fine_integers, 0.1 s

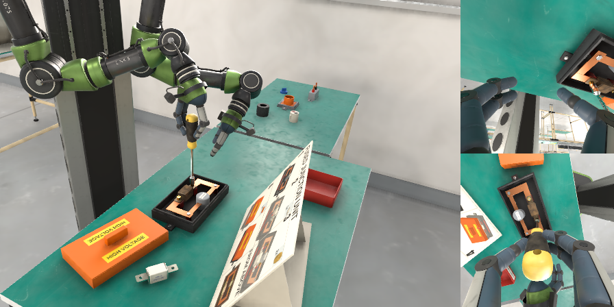R 298 188 226, 1 -2 -100, -94 -35 0, 22, tips 0 -21 145, 12 16 146, -12 20 145. L 216 311 102, -26 -31 -91, 78 -63 0, 60, tips 0 39 137, 12 -38 139, -12 -38 139. Base. Camera 1154 -188 685, -75 44 -49, 48 87 6
29820,18813,22589,25716,-17862,224,2193,0,-2112,14483,1152,1613,14593,-1151,1970,14528,21587,31082,10249,26291,12543,-5573,5979,0,3895,13727,1152,-3798,13854,-1152,-3789,13858,0,0,0

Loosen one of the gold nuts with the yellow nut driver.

30123,18894,22745,29311,-11419,198,721,0,528,13412,1151,-487,13653,-1152,-537,13414,21649,31144,10228,26288,12541,-5587,5949,0,3893,13733,1151,-3805,13861,-1151,-3796,13864,-6,18,4
